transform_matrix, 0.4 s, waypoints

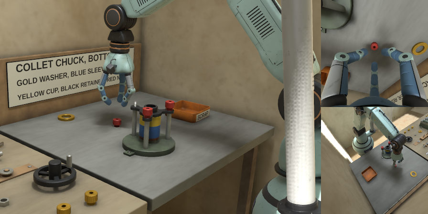R 514 59 85, 0 0 -100, 100 -4 0, 37, tips 0 -26 147, 23 13 146, -23 13 146. Base. Camera -307 941 434, 57 -77 -29, -79 -61 6
matrix: 0.036 0.999 0.003 0.514 0.999 -0.036 0.004 0.059 0.004 0.003 -1.000 0.085; gripper: 0.037; thumb: 0.000 -0.026 0.147; index: 0.023 0.013 0.146; middle: -0.023 0.013 0.146
base: 0.000 0.000 0.000

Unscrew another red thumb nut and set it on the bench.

matrix: 0.682 0.731 0.003 0.486 0.731 -0.682 0.005 0.072 0.005 -0.001 -1.000 0.165; index: 0.023 0.014 0.146
